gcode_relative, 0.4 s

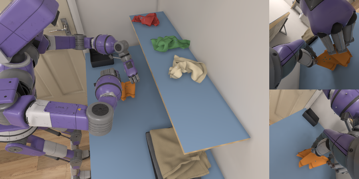R 445 106 907, 21 3 -98, 5 100 4, 0, tips 16 44 122, 19 56 125, 3 58 126, -13 60 122. L 552 108 907, 21 -1 -98, -10 99 -3, 0, tips 16 -41 123, 22 -56 124, 4 -56 126, -13 -60 122. Base. Camera 416 -625 1700, 13 64 -76, 97 -23 -3

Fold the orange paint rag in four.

T1 G91 G1 X0.0 Y-0.1 Z0.8
T2 G91 G1 X-0.1 Y0.1 Z0.4
